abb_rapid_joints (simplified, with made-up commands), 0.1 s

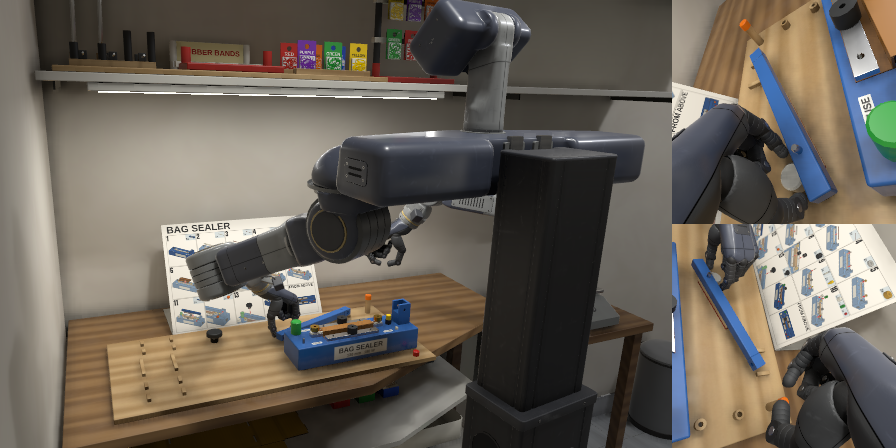R joints 56 74 -86 88 84 -58 -17, 545 -197 180, 0 0 -100, 70 71 0, 6, tips 17 32 107, 18 61 108, 7 43 74, -10 40 66, -21 39 59. L joints 24 64 -88 48 104 -55 -65, 586 80 38, -1 0 -100, -24 97 0, 24, tips 15 -19 124, 15 -74 125, 6 -44 74, -10 -40 66, -21 -39 59. Torso joints 648. Base. Camera -609 642 657, 83 -49 -25, -50 -86 3
T_ROB_R: MoveAbsJ [55.6,74.1,-85.8,88.0,83.6,-57.6,-16.6], v10, fine, tool0;
T_ROB_R: g_MoveTo 5.5;
T_ROB_R: Set_thumb [17.1,31.9,106.9];
T_ROB_R: Set_index [17.9,61.5,108.1];
T_ROB_R: Set_middle [6.6,43.4,73.9];
T_ROB_R: Set_ring [-9.9,40.1,66.1];
T_ROB_R: Set_little [-21.1,39.0,59.2];
T_ROB_L: MoveAbsJ [24.3,64.4,-87.8,48.1,103.7,-54.6,-65.3], v10, fine, tool0;
T_ROB_L: g_MoveTo 24.4;
T_ROB_L: Set_thumb [15.3,-19.4,123.9];
T_ROB_L: Set_index [15.2,-74.2,125.2];
T_ROB_L: Set_middle [6.5,-43.6,73.8];
T_ROB_L: Set_ring [-10.0,-40.4,65.8];
T_ROB_L: Set_little [-21.0,-38.8,59.5];
Set_torso [648.2];
Set_base [0.0,0.0,0.0];

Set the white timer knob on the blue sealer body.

T_ROB_R: MoveAbsJ [55.6,74.1,-85.8,88.1,83.6,-57.6,-16.6], v10, fine, tool0;
T_ROB_R: Set_thumb [17.1,32.0,106.9];
T_ROB_R: Set_index [17.9,61.4,108.1];
T_ROB_R: Set_middle [5.7,43.3,73.7];
T_ROB_R: Set_ring [-9.9,40.1,65.7];
T_ROB_R: Set_little [-20.8,39.0,59.3];
T_ROB_L: MoveAbsJ [23.9,63.7,-87.5,47.1,103.5,-54.3,-66.2], v60, fine, tool0;
T_ROB_L: g_MoveTo 24.9;
T_ROB_L: Set_thumb [15.4,-19.1,123.9];
T_ROB_L: Set_index [15.2,-74.3,125.2];
T_ROB_L: Set_middle [6.5,-43.6,73.9];
T_ROB_L: Set_little [-20.6,-38.8,59.6];
Set_base [-0.1,-0.1,0.0];
